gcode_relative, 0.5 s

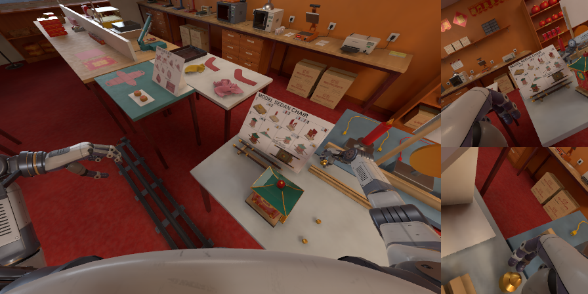R 586 -592 818, 0 -1 -100, 98 -22 0, 43, tips 15 17 125, 24 76 126, 6 76 126, -10 40 66, -21 39 59. L 370 352 1118, 10 -47 -87, -65 64 -42, 46, tips 15 -16 124, 24 -77 125, 6 -77 125, -10 -41 66, -22 -39 60. Base. Head 0 51. Camera 126 0 1526, 63 0 -78, 0 -100 0

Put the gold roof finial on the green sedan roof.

T1 G91 G1 X0.1 Y0.2 Z-0.5 A0.0 B0.0 C0.0 S31.8
T1 M100 (thumb) -0.2 6.0 0.1
T1 M100 (index) 0.0 -6.1 0.0
T1 M100 (middle) 0.0 -5.1 0.0
T2 G91 G1 X0.0 Y0.0 Z0.0 A0.0 B0.0 C0.0 S47.0
